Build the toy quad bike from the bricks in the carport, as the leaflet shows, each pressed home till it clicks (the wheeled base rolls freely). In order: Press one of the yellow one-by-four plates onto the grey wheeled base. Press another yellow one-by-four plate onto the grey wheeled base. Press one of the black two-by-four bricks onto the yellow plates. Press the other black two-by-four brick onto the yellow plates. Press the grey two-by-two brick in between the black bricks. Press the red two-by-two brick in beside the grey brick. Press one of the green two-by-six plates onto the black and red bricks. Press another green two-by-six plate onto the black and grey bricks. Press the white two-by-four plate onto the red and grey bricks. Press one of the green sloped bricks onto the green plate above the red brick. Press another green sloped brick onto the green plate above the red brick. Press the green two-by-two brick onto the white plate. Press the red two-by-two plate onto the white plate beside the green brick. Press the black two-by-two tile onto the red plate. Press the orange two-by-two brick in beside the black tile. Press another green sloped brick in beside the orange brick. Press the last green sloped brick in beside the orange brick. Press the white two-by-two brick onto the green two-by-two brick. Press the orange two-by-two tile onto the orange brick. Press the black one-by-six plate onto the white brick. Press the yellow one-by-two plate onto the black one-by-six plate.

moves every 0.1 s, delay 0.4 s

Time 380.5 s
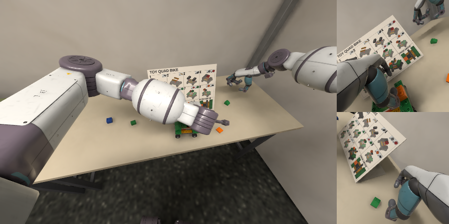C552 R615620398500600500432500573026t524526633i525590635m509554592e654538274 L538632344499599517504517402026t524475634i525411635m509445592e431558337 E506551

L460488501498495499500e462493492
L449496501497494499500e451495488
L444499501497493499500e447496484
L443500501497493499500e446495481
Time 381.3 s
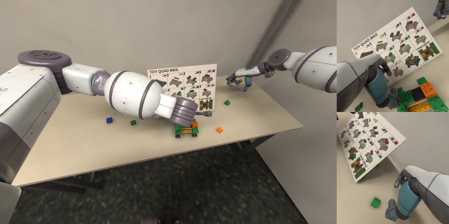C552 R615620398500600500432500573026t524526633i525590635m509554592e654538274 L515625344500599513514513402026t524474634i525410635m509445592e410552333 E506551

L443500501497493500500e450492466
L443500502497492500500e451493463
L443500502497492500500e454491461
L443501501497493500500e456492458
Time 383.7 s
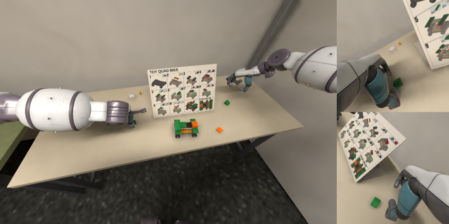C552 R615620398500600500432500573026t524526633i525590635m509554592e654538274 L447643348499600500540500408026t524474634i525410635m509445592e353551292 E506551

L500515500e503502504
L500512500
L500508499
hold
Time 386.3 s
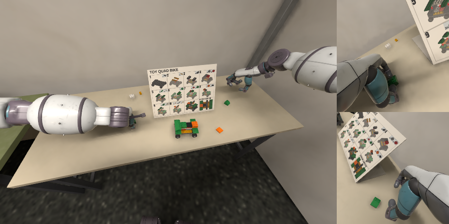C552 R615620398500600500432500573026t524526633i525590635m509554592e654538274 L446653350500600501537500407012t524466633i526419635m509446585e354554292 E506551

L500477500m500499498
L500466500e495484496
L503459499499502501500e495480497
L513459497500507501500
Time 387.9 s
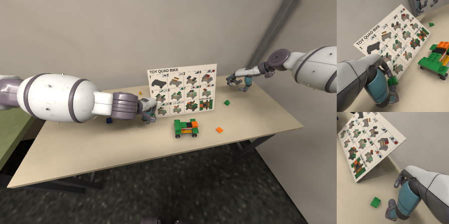C552 R615620398500600500432500573026t524526633i525590635m509554592e654538274 L483626342498600506465505407013t524466633i526420636m509445579e362544303 E506551

L556500487502531502500e545482531
L556501487502531503500
L556501487502531503500
L553503487501530504500e559474526
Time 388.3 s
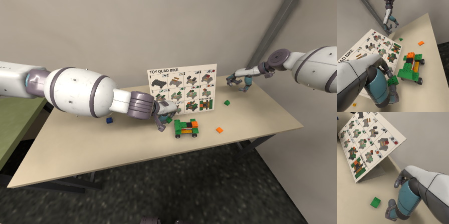C552 R615620398500600500432500573026t524526633i525590635m509554592e654538274 L506626336498599510428506431013t524466633i526420636m509445579e376541315 E506551

L547506489501526503500e558471522
L531512493501517502500e541487514
L514518497500508501500e519506507
L503511501e505508502
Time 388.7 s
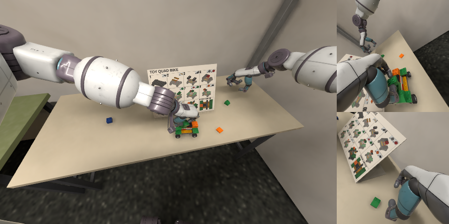C552 R615620398500600500432500573026t524526633i525590635m509554592e654538274 L528626331498599515405503468013t524466633i526420636m509445579e397532328 E506551

Le500505501
hold
L501500500
hold
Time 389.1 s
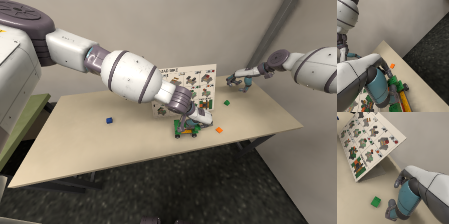C552 R615621398500600500432500573026t524526633i525590635m509554592e653538274 L541631328498599517400499494013t524466633i526420636m509445579e413527334 E506551

hold
hold
L500501500
hold
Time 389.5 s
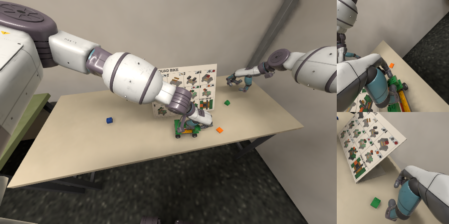C552 R615620398500600500432500573026t524526633i525590635m509554592e654538274 L542631328499599516400500494013t524466633i526420636m509445579e414528334 E506551

hold
L500500500
hold
L499501501499501499500i503514492m500499499
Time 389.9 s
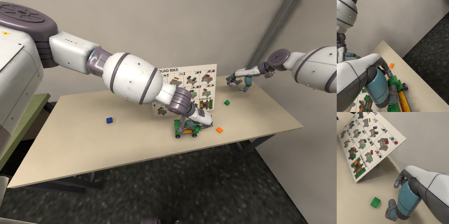C552 R615620398500600500432500573026t524526633i525590635m509554592e654538274 L542632328499599516400500494013t524466633i526420636m509445579e414528335 E506551

L498503503497502497500
L497505504496501497500
L498506502497500498500
L499506500
L500507500
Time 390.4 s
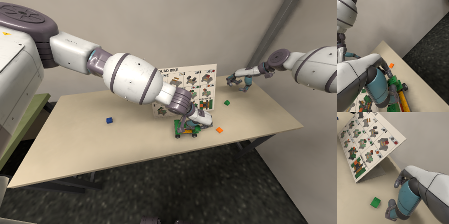C552 R615620398500600500432500573026t524526633i525590635m509554592e654538274 L542632328499599516400500495013t524466633i526420636m509445579e414528335 E506551

L500505501
hold
hold
hold
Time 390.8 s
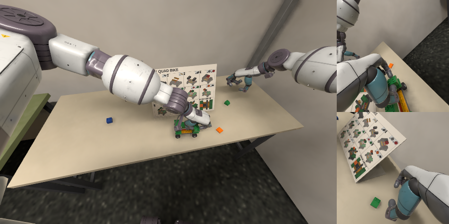C552 R615620398500600500432500573026t524526633i525590635m509554592e654538274 L541634328502599512400503496013t524466633i526420635m509444579e412530334 E506551

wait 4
L501503500501499500500
L501505501502499500500
L500507501502499500500
L500505501
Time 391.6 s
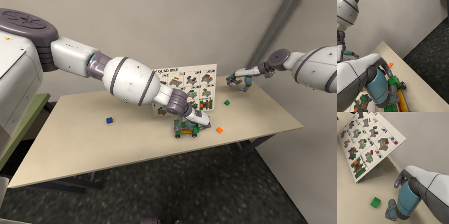C552 R615620398500600500432500573026t524526633i525590635m509554592e654538274 L541636329502599512400503496013t524466633i526420635m509444578e412531334 E506551

L500503501
L500501502
L500500502
L500500502
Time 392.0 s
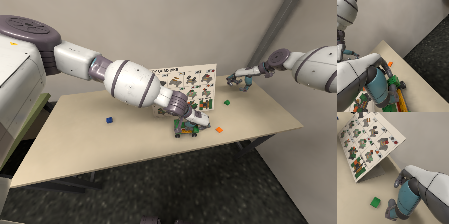C552 R615620398500600500432500573026t524526633i525590635m509554592e654538274 L541638329502599514400503494013t524466633i526420635m509444578e412534334 E506551

L500500500
L500500498
L500500499
L500500502499500500500
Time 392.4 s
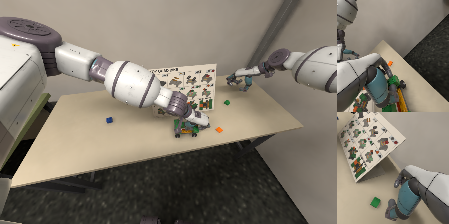C552 R615620398500600500432500573026t524526633i525590635m509554592e654538274 L541638330502599514400503494013t524466633i526420635m509444578e412535334 E506551

L500501502496500500500e505489501
L500501501493500500500e509482502
L500501501491500500500
L500502501491500500500
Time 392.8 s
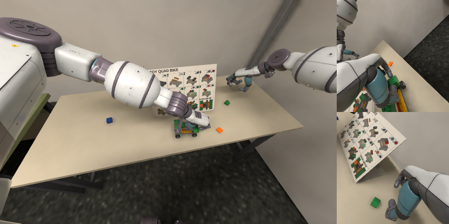C552 R615620398500600500432500573026t524526633i525590635m509554592e654538274 L541638330502599514400503494013t524466633i526420635m509444578e412535334 E506551

L500501502492500499500e509484501
L500502501493500499500e507491501
L500502500e500502500
L500503499e497508500
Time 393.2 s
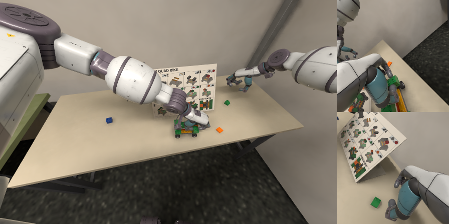C552 R615620398500600500432500573026t524526633i525590635m509554592e654538274 L541638330502600504400502494013t524466633i526420635m509444578e415529335 E506551

L500504499e498508500
L499506500e498509500
L499506500
hold
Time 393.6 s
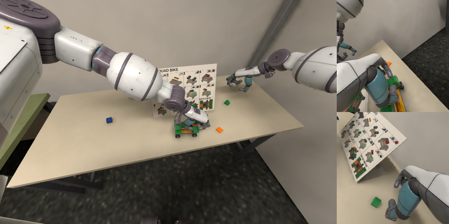C552 R615620398500600500432500573026t524526633i525590635m509554592e654538274 L541639330503600497400502493013t525466633i526420635m509444578e417525335 E506551

L499504500
L500502500499501500500
L500502500
hold
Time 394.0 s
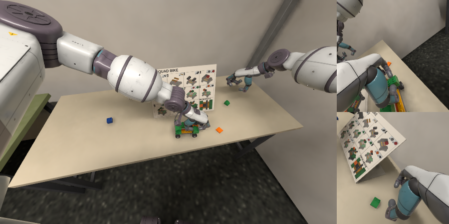C552 R616620398500600500432500573026t524526633i525590635m509554592e654538274 L542640330503600497400503493014t525466633i526420635m509444578e416528335 E506551

hold
L499500500
L500498500500500500500
L500497500
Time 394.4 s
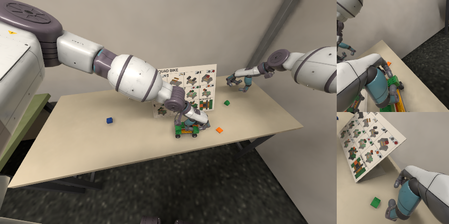C552 R615621398500600500432500573026t524526633i525590635m509554592e654538274 L541639330503600497400502494014t525466633i527420635m509444578e416527335 E506551

L501496500
hold
L500498499
hold
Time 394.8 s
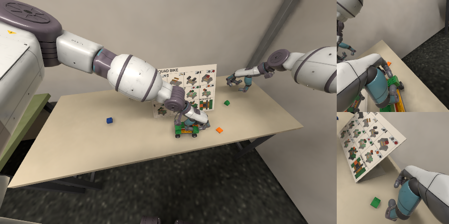C552 R615620398500600500432500573026t524526633i525590635m509554592e654538274 L541639330502600497400502494014t524466633i527420635m509444578e416527335 E506551

hold
L500500500
L500501500
L500503500
